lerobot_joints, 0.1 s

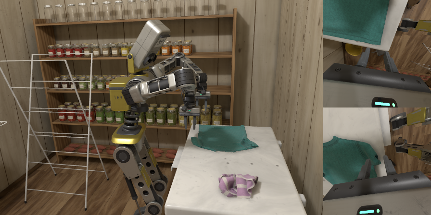R joints 111 22 -117 121 -81 64 7, 324 -59 955, 0 0 -100, -100 8 0, 36. L joints 117 52 -125 117 -81 71 -36, 389 219 971, 0 -1 -100, -100 9 0, 40. Torso joints 437. Base. Camera 388 -1528 1535, -14 94 -30, 99 13 -4
{"right_j1.pos": 111.5, "right_j2.pos": 22.4, "right_j3.pos": -117.2, "right_j4.pos": 121.4, "right_j5.pos": -81.4, "right_j6.pos": 64.4, "right_j7.pos": 7.0, "right_grip.pos": 33, "left_j1.pos": 116.6, "left_j2.pos": 51.7, "left_j3.pos": -124.7, "left_j4.pos": 117.3, "left_j5.pos": -81.0, "left_j6.pos": 70.9, "left_j7.pos": -35.9, "left_grip.pos": 37, "t1.pos": 437.3, "forward.pos": 0.0, "left.pos": 0.0, "turn_left.pos": 0.0}

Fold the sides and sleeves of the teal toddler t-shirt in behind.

{"right_j1.pos": 107.9, "right_j2.pos": 16.1, "right_j3.pos": -118.1, "right_j4.pos": 116.8, "right_j5.pos": -83.8, "right_j6.pos": 62.1, "right_j7.pos": 9.7, "right_grip.pos": 33, "left_j1.pos": 116.6, "left_j2.pos": 51.6, "left_j3.pos": -124.7, "left_j4.pos": 117.3, "left_j5.pos": -81.1, "left_j6.pos": 70.8, "left_j7.pos": -35.9, "left_grip.pos": 37, "t1.pos": 437.4, "forward.pos": 0.1, "left.pos": 0.2, "turn_left.pos": 0.0}
